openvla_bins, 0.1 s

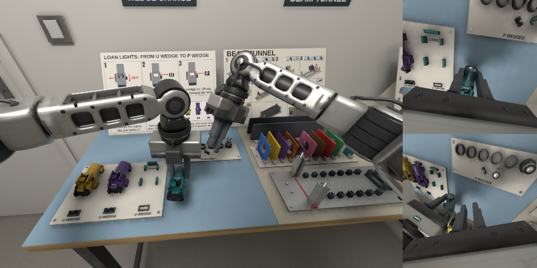R 35 23 471, -35 91 24, 77 14 62, 14. L -56 102 447, 0 81 59, 100 1 -2, 28. Base. Camera 397, 0 -80 -59

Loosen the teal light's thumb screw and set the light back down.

132 125 141 149 121 104 32 128 133 131 128 128 128 41 128 128 128
